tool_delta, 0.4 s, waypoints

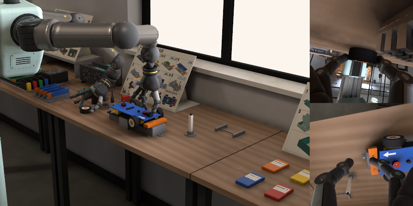R -21 695 1938, -1 100 0, -62 0 78, 31, tips 0 -25 145, 23 103 129, 0 24 147, -23 103 129. L -341 821 2286, -55 62 -56, 77 12 -63, 53, tips 0 38 145, 23 -103 129, 0 -33 147, -23 -102 129. Base. Camera 1623, 0 33 94, 100 0 0

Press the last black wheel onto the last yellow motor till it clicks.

R500501499500500500499t500499500i500500500m500500500r500500500 L450520497492527500481t500463487i500510508m500551474r500510508 B500500500
